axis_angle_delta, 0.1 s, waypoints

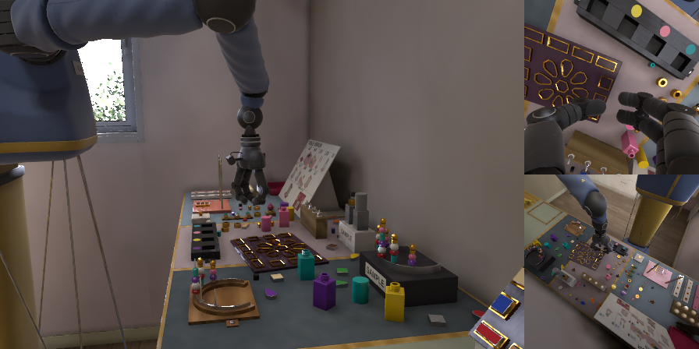R 646 -209 116, 0 -1 -100, -35 93 -1, 16, tips 0 -20 158, 15 19 160, -15 19 160. Camera 384 -1392 393, 24 96 -15, 97 -24 -1

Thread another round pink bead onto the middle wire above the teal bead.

position: 1.8 4.3 0.1; rotation: 0.00 0.02 1.00 12.9; gripper: 1.7; thumb: 0.0 0.0 0.0; index: 0.0 0.1 0.0; middle: 0.0 0.0 0.0
